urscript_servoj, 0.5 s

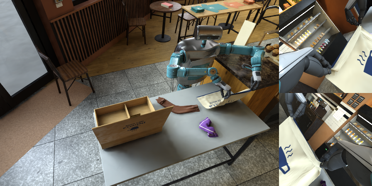R joints 119 41 -94 109 63 -57 56, 600 -88 239, 24 11 -96, 87 41 27, 0, tips 13 37 125, 23 49 125, 5 54 126. L joints 111 54 -83 111 68 -57 39, 601 176 240, 24 -11 -96, -87 41 -26, 0, tips 14 -38 125, 23 -48 125, 5 -50 126. Torso joints 197. Base. Camera 1227 -977 1162, -67 22 -70, 33 95 -2
servoj([2.0844, 0.7099, -1.6376, 1.9084, 1.0975, -0.9868, 0.9701]) # right
rq_move(255) # right
set_thumb([0.013, 0.037, 0.125]) # right
set_index([0.023, 0.049, 0.125]) # right
set_middle([0.005, 0.054, 0.126]) # right
servoj([1.9346, 0.9484, -1.4462, 1.9342, 1.1937, -1.0004, 0.6804]) # left
rq_move(255) # left
set_thumb([0.014, -0.038, 0.125]) # left
set_index([0.023, -0.048, 0.125]) # left
set_middle([0.005, -0.050, 0.126]) # left
set_torso([0.197])
set_base([0.000, 0.000, 0.0000])

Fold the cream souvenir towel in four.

servoj([1.9970, 0.6180, -1.6757, 1.6837, 1.1261, -0.8935, 0.8415]) # right
set_thumb([0.017, 0.063, 0.116]) # right
set_index([0.020, 0.036, 0.119]) # right
set_middle([0.005, 0.044, 0.122]) # right
servoj([1.8532, 0.8410, -1.4758, 1.7157, 1.2016, -0.9240, 0.5643]) # left
rq_move(254) # left
set_thumb([0.017, -0.061, 0.117]) # left
set_index([0.019, -0.034, 0.119]) # left
set_middle([0.005, -0.043, 0.122]) # left
